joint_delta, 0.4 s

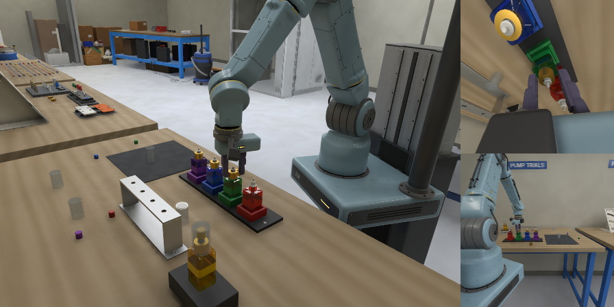R joints -28 26 -13 119 -1 42 81, 466 128 94, 0 0 -100, -99 -12 0, 31. Torso joints 517. Base. Camera 637 818 448, -23 -89 -40, -97 24 2

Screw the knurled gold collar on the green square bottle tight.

R598491646507393490078500 B500500500
